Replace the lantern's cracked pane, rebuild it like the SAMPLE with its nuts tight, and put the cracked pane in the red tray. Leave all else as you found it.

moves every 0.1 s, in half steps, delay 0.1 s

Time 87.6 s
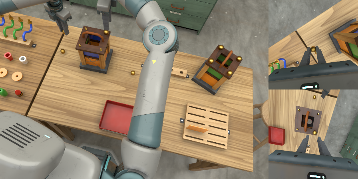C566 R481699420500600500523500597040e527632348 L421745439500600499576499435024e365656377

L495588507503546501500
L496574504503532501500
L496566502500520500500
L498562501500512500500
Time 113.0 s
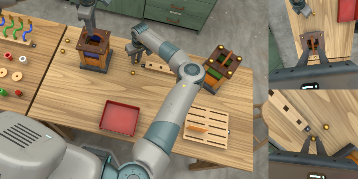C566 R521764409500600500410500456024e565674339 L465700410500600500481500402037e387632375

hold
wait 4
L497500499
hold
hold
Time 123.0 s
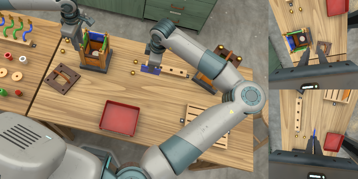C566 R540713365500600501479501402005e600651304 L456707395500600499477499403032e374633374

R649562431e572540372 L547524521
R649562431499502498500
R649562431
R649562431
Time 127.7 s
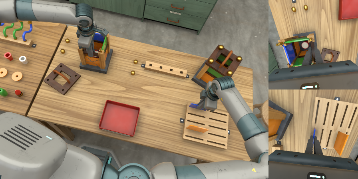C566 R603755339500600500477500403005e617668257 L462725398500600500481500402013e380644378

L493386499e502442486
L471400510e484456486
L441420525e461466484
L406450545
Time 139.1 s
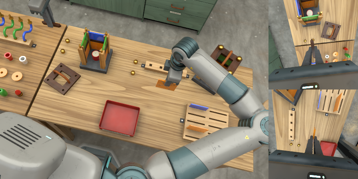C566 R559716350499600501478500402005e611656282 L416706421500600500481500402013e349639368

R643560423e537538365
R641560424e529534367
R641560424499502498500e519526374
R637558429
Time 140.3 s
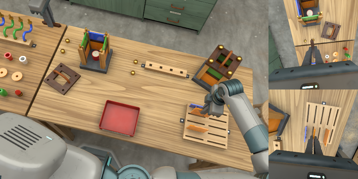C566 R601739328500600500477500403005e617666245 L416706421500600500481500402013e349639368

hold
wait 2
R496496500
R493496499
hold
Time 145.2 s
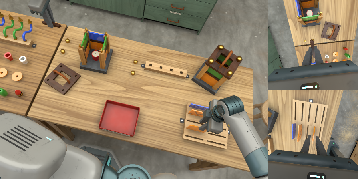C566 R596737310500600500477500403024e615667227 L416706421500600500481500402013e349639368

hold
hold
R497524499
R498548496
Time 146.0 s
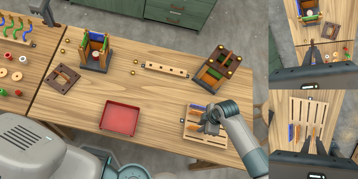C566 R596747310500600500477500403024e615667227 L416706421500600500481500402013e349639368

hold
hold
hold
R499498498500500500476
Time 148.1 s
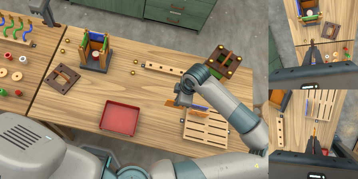C566 R558719335500600500478500402005e614658272 L416706421500600500481500402013e349639368

R357434590e433444673
R359434589501498502500e422446665
R359434589e411446657
R359434589e400446649
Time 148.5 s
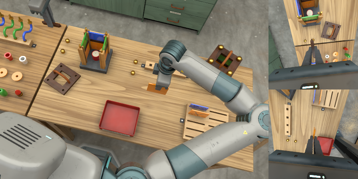C566 R537709350500600500479500402005e603649298 L416706421500600500481500402013e349639368

R357436590e391446640
R358438592
R355446591502498499500
R356452593
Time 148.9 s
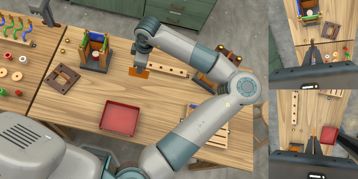C566 R517700363500600499479499402005e590642315 L416706421500600500481500402013e349639368

R354462592
R353470595
R353480595e351484591
R353488595e346492582
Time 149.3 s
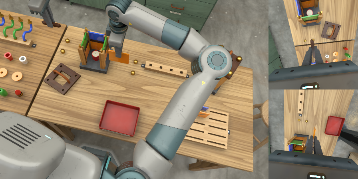C566 R494695378501600499480499402005e569637332 L416706421500600500481500402013e349639368

R355492594503498501500e340498574
R362498590e345502561
R384510577
R413520558
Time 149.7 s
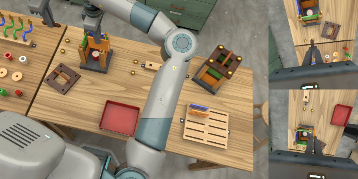C566 R469694394501600499480499402005e539636347 L415706421500600500481500402013e349639368

R450520534
R480512517
hold
hold
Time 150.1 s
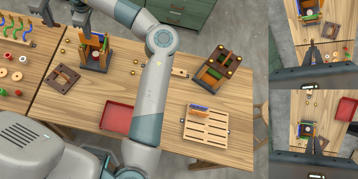C566 R463696399500600500480500402005e531637349 L415706421500600500481500402013e349639368

hold
hold
hold
R501498497
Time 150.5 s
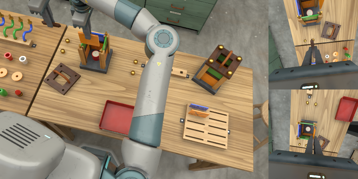C566 R463697399500600500480500402005e531637349 L415706421500600500481500402013e349639368

R503498496
R504498496
hold
R504498496
hold
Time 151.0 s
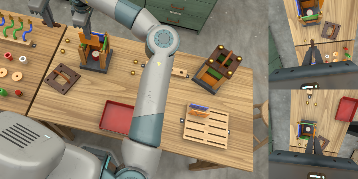C566 R463697399500600500481500402005e531637349 L416706421500600500481500402013e349639368

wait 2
R501502493
R499510489499498503500
R499526489
R501540493
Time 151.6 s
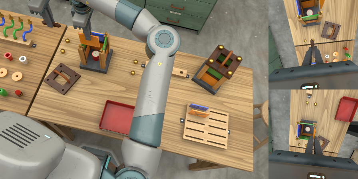C566 R463698398500600500481500402005e532638349 L416706421500600500481500402013e349639368

R502542495500500500500
R503536496
R503528496
R501522497
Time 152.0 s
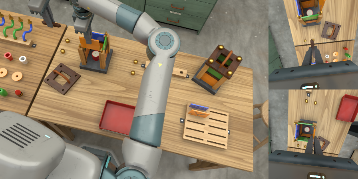C566 R463704398500600500481500402005e533641350 L416706421500600500481500402013e349639368

R500514496
hold
R501502497
hold
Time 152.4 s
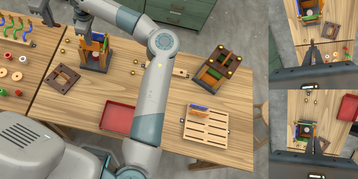C566 R463707398500600500481500402005e533643350 L416706421500600500481500402013e349639368

hold
hold
R503528496
R503562496
R503590496
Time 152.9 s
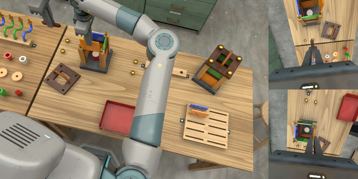C566 R463709398500600500481500402005e534645350 L416706421500600500481500402013e349639368

R501602497
R501606497
R500606496
R503602496
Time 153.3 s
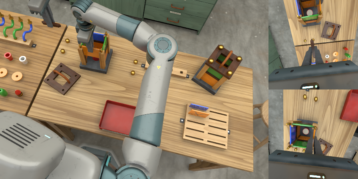C566 R463723398500600500481500402005e534652351 L416706421500600500481500402013e349639368

R501594497
R501578497
R501560497
R501536497
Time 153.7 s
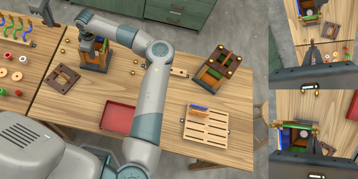C566 R463739398500600500481499402005e534662352 L416706421500600500481500402013e349639368

hold
hold
hold
R503500496500500500519
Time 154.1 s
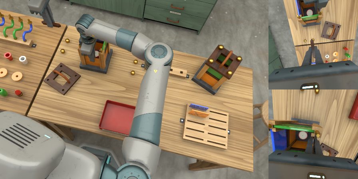C566 R463743398500600500481500402005e534664352 L416706421500600500481500402013e349639368

hold
hold
hold
R501490497
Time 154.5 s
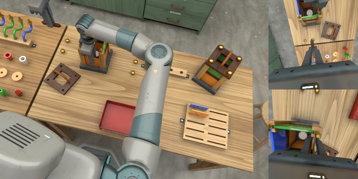C566 R463744398500600500481500402024e534665352 L416706421500600500481500402013e349639368

R501456497
R501416497
R501380497
R501360497
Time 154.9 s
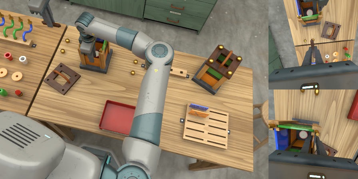C566 R463736398500600500481500402024e535659352 L416706421500600500481500402013e349639368

R504350496
R513354491e504418487
R554386473e545434477
R596424456e591454463 L508498494
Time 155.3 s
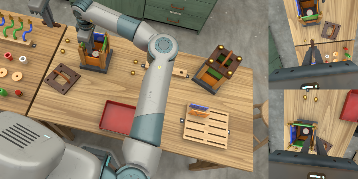C566 R463717398500600500481500402024e535649351 L416706421500600500481500402013e349639368

R637462439500502500500 L537498479
R656484432 L574500460
R663498429 L609500445e563488522
R664506426 L629502432e579488527
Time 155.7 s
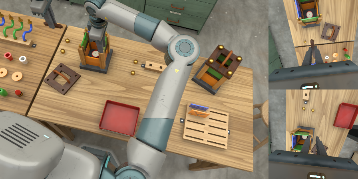C566 R483707389499600501480501402024e559643341 L422706418500600500481500402013e353638370

R664516426 L640502427e592484527
R664524426497502499500 L643502423e599486526
R662532427 L641502424e607486525
R661538428 L634504428
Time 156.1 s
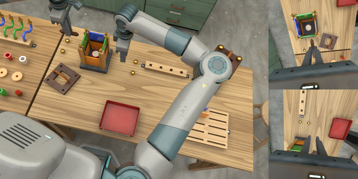C566 R509710378499600501480500402024e581647326 L443707408500600500481500402013e367635373

R659544429499502498500 L611514440
R657548430 L582522454
R655548431e595536374 L548520471
R654548429499502498500
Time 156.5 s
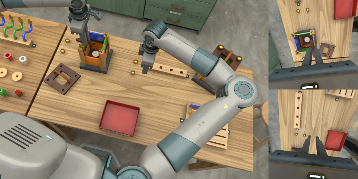C566 R531716369499600500479500402024e595651312 L459709399499600500481500402013e378635375

R653548430
R654550429
R655550431500502500500
R655550431 L497500499
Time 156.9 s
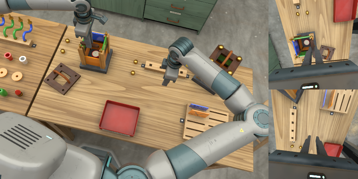C566 R559725357499600500478500402024e610659285 L462710398500600500481500402013e380636376

R655548430e537526374
R653548430499502498500
R649546431
R640548436
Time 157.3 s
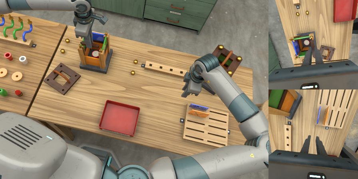C566 R581732348499600500478500403024e615662269 L463710398500600500481500402013e380636376

R612550448
R582550463
R546538477
hold
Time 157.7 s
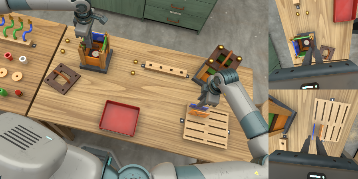C566 R600740339499600500477500403024e617665256 L462710398500600500481500402013e380636376

hold
R501500497
hold
hold
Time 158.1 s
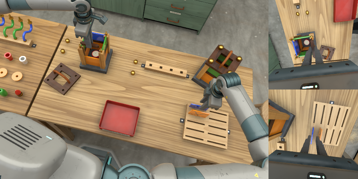C566 R603743338500600500477500403024e617666254 L462710398500600500481500402013e380636376

hold
hold
R493496499
hold
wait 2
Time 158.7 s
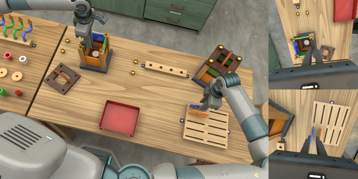C566 R603743338500600500477500403024e617666254 L462710398500600500481500402013e380636376

hold
L497522499498500492500
L497542499497500486500
L496548497497500486500
L497536499
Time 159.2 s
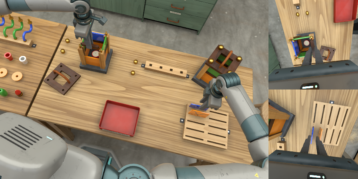C566 R603743338500600500477500403024e617666254 L462714398504600499481500402013e377640377

L499524498
L499514498
L496510497
L493506499501500502500
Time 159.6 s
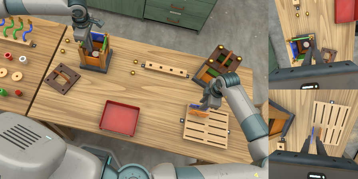C566 R603743338500600500477500403024e617666254 L462718398507600498481500402013e376642377

L491504500502500504500
L493502499503500505500e516494501
L497502499502500508500e525488501
L499502498502500508500e528490502
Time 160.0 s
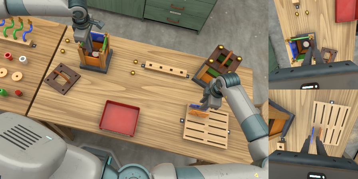C566 R603743338500600500477500403024e617666254 L462719398505600499481500402013e376642377

L499504498502500508500
L499502498501500506500
L499502498
R497496499 L499500498501500502500
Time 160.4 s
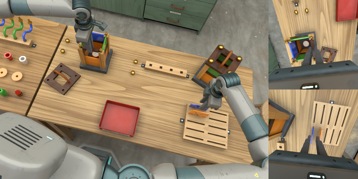C566 R603743338500600500477500403024e617666254 L462720398501600500481500402013e380641377

hold
hold
hold
R499522503 L496526497
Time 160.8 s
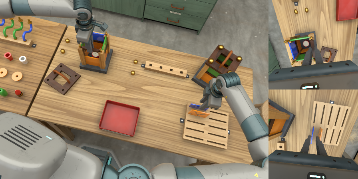C566 R603743338500600500477500403024e617666254 L462720398500600500481500402013e380641377

R501544506 L496554497
R501562506 L496576497
R500564504 L497580499
R499546503 L499568498
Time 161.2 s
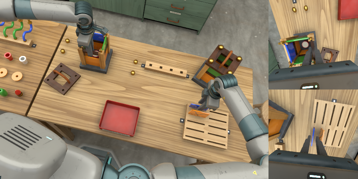C566 R603750339500600500477500403024e617668256 L462728398500600500481500402013e380644378

L498554496
L498532496e506518504
Le505508502
hold
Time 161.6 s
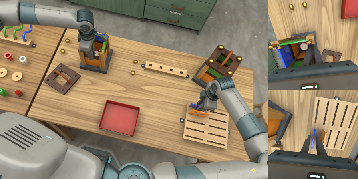C566 R603754339500600500477500403024e617669257 L462737398500600500481500402013e381650379

R497498499500500500476
L497500499
R497498499
hold
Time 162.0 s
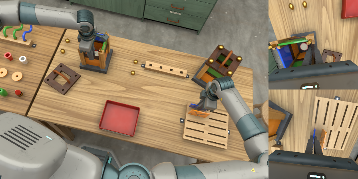C566 R603755339500600500477500403005e617669257 L462737398500600500481500402013e381650379

hold
hold
L497500499500500500517
hold
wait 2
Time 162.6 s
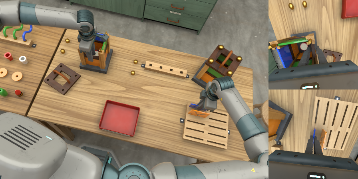C566 R603755339500600500477500403005e617669257 L462737398500600500481500402030e381650379

R497480499e502488504 L499476498
R497446499 L499440498
R482418505 L499402498
R458404514 L496374497e497432486
R425408529 L487366491500502500500e491426482
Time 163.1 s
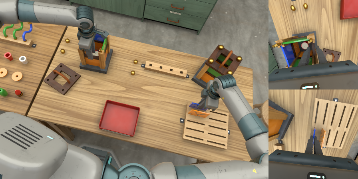C566 R602747340500600500477500403005e617666257 L462728398500600500481500402030e380644378

R392418543 L470370486500506500500
R370426552 L440400470500512500503
R357430559 L402440453500520500500
R353432559500498500500 L375492442498526501500e377500470
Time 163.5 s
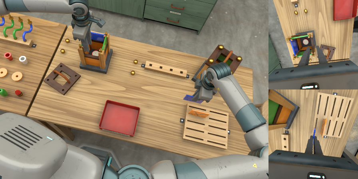C566 R589736345500600500477500403005e616663265 L459711396500600501478501402032e376636375

R351432560e465466621 L365536436498530501500e370524469
R350434558e456462625 L373574439498532501500e381548473
R353434559e448458627 L386604443498532501500e393564475
R353436559e440458629 L401618449498532501503e408572477
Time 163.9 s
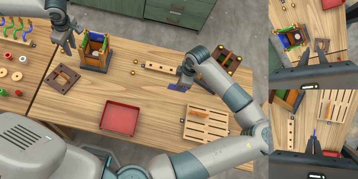C566 R566725355500600500478500402005e611659283 L440713387500600501464501407033e356637371

R352434561e431458629 L409620454498530501500e421570477
R351434560e421458627 L425612462500526500500
R351434560e414456622 L444598470500518500500
R351436560500498500500e405452618 L465574480
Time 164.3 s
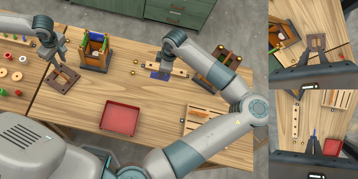C566 R540714366500600500478500402005e598650307 L424734380500600500448500414036e341650366

R351436560 L483544488500506500500
R351440560
R349446561503498501500 L498506496
R346456560
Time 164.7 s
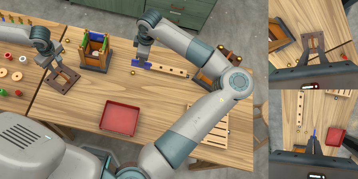C566 R517705376500600499479499402005e581643325 L421741378500600500445500416036e339653366

R346466562
R344474563
R344482563e354482578
R344490563501498502500
